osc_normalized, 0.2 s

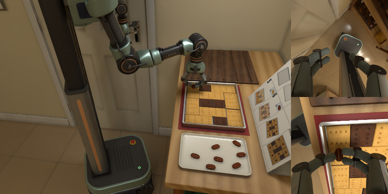R 461 -207 40, -1 0 -100, 92 -40 0, 12, tips 0 -17 130, 12 13 130, -12 13 131. L 200 246 96, 0 0 -100, 34 -94 0, 45, tips 0 32 145, 12 -30 146, -12 -30 146. Base. Camera 50 -1064 728, 15 77 -62, 97 -23 -6

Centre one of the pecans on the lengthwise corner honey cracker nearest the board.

[0.002, 0.009, 0.002, 0.000, 0.000, 0.000, 1.00, 0.000, 0.000, 0.000, 0.000, 0.000, 0.000, 0.000, 0.000, 0.000, 0.000, 0.000, 0.000, 0.000, 0.000, 0.000, 0.27, 0.000, 0.000, 0.000, 0.000, 0.000, 0.000, 0.000, 0.000, 0.000, 0.000, 0.000, 0.000]
